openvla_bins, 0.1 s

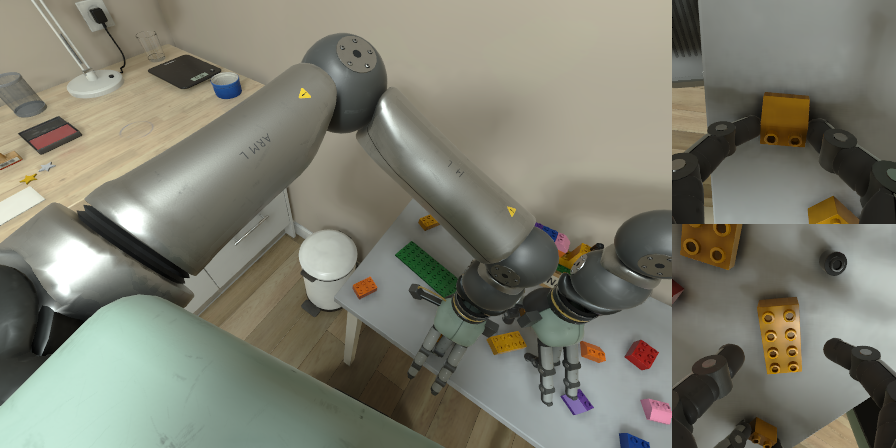R 355 218 553, 1 63 78, 19 76 -62, 54, tips 0 -37 145, 23 103 129, 0 35 147, -23 103 129. L 217 227 584, -1 62 78, 56 -65 52, 29, tips 0 24 145, 23 -103 129, 0 -22 147, -23 -103 129. Base. Camera 626, 0 -61 -80

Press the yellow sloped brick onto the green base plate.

128 128 128 128 128 128 110 128 128 128 128 128 128 128 128 128 128 128 128 128 121 123 128 128 129 21 128 119 123 128 130 130 128 141 120 128 130 130 128 128 128
